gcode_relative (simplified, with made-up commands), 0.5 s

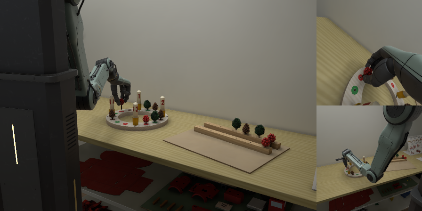R 713 70 83, 15 -3 -99, 96 -22 16, 26, tips 19 34 149, 31 79 150, 8 79 150, -14 51 67. Base. Camera -813 -559 506, 93 26 -26, 27 -96 1

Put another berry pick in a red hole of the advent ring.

G91 G1 X-0.1 Y-0.1 Z-14.2 A0.0 B0.0 C0.0 S11.4
